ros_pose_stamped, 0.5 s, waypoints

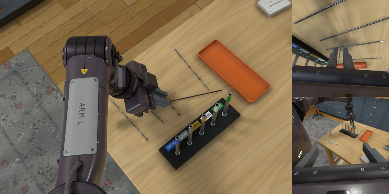R 298 -114 328, 9 92 -39, 100 -8 5, 110. L 500 442 26, 17 -55 -82, 95 30 0, 13. Camera 145 380 750, 44 13 -89, 11 -99 -9
right_pose: {position: {x: 0.2977, y: -0.1141, z: 0.3275}, orientation: {x: -0.605, y: -0.575, z: -0.419, w: 0.359}}
right_gripper: {position: 0.1100}
left_pose: {position: {x: 0.5005, y: 0.4415, z: 0.0263}, orientation: {x: 0.564, y: 0.769, z: -0.176, w: 0.243}}
left_gripper: {position: 0.0130}

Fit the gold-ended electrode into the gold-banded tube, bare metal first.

right_pose: {position: {x: 0.2977, y: -0.1142, z: 0.3273}, orientation: {x: -0.605, y: -0.574, z: -0.419, w: 0.359}}
left_pose: {position: {x: 0.5012, y: 0.4428, z: 0.0166}, orientation: {x: 0.564, y: 0.769, z: -0.176, w: 0.242}}
